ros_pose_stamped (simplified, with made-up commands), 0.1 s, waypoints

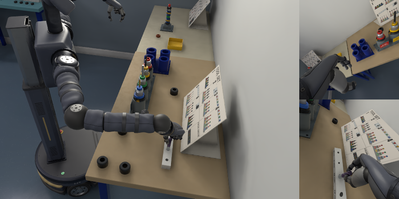R 465 -596 95, 0 0 -100, 87 50 0, 3, tips 15 34 124, 16 59 126, 6 44 67, -10 40 59, -21 39 54. L 420 299 303, 0 0 -100, -96 26 0, 46, tips 15 -16 124, 24 -77 125, 6 -78 125, -10 -40 66, -21 -39 59. Base. Camera 108 -1230 937, 28 71 -65, 95 -31 6
right_pose: {position: {x: 0.4652, y: -0.5957, z: 0.0947}, orientation: {x: 0.501, y: 0.866, z: 0.000, w: 0.000}}
right_gripper: {position: 0.0029}
right_thumb: {thumb_x: 0.0152, thumb_y: 0.0338, thumb_z: 0.1244}
right_index: {index_x: 0.0161, index_y: 0.0592, index_z: 0.1261}
right_middle: {middle_x: 0.0063, middle_y: 0.0442, middle_z: 0.0665}
right_ring: {ring_x: -0.0097, ring_y: 0.0402, ring_z: 0.0593}
right_little: {little_x: -0.0211, little_y: 0.0395, little_z: 0.0538}
left_pose: {position: {x: 0.4198, y: 0.2992, z: 0.3028}, orientation: {x: 0.607, y: -0.795, z: -0.001, w: 0.000}}
left_gripper: {position: 0.0463}
left_thumb: {thumb_x: 0.0151, thumb_y: -0.0163, thumb_z: 0.1239}
left_index: {index_x: 0.0241, index_y: -0.0772, index_z: 0.1250}
left_middle: {middle_x: 0.0060, middle_y: -0.0779, middle_z: 0.1251}
left_ring: {ring_x: -0.0101, ring_y: -0.0404, ring_z: 0.0661}
left_little: {little_x: -0.0214, little_y: -0.0389, little_z: 0.0592}
base: {forward: 0.0000, left: 0.0000, turn_left: 0.000}

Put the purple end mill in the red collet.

right_pose: {position: {x: 0.4654, y: -0.5954, z: 0.1293}, orientation: {x: 0.501, y: 0.865, z: -0.002, w: 0.001}}
right_gripper: {position: 0.0007}
right_thumb: {thumb_x: 0.0160, thumb_y: 0.0438, thumb_z: 0.1213}
right_index: {index_x: 0.0176, index_y: 0.0483, index_z: 0.1227}
right_middle: {middle_x: 0.0063, middle_y: 0.0442, middle_z: 0.0631}
right_ring: {ring_x: -0.0097, ring_y: 0.0413, ring_z: 0.0572}
right_little: {little_x: -0.0211, little_y: 0.0405, little_z: 0.0515}
left_pose: {position: {x: 0.4192, y: 0.2986, z: 0.3035}, orientation: {x: 0.607, y: -0.795, z: -0.001, w: 0.000}}
left_gripper: {position: 0.0466}
left_thumb: {thumb_x: 0.0150, thumb_y: -0.0164, thumb_z: 0.1240}
left_index: {index_x: 0.0241, index_y: -0.0771, index_z: 0.1250}
left_middle: {middle_x: 0.0060, middle_y: -0.0783, middle_z: 0.1249}
left_little: {little_x: -0.0206, little_y: -0.0390, little_z: 0.0594}
